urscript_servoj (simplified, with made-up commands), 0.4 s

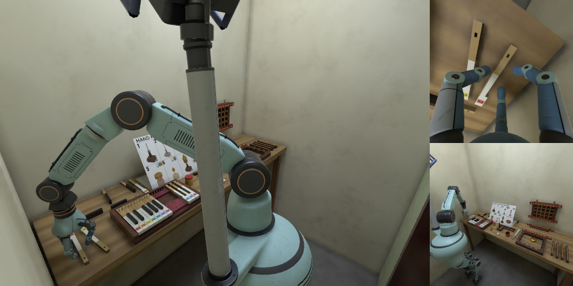R joints -44 47 85 -8 43 -38, 389 403 42, 0 -1 -100, 3 100 -1, 46, tips 0 -31 146, 27 16 146, -27 16 147. Torso joints 283. Base. Camera -316 488 649, 61 -70 -37, -75 -66 1
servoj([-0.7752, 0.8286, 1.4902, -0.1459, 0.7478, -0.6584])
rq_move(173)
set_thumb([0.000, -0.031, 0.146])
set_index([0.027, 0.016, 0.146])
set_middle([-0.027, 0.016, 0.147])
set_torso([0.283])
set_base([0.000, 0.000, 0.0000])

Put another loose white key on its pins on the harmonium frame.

servoj([-0.7711, 0.8705, 1.4870, -0.1518, 0.7087, -0.6477])
rq_move(197)
set_thumb([0.000, -0.024, 0.146])
set_index([0.022, 0.013, 0.146])
set_middle([-0.019, 0.011, 0.147])
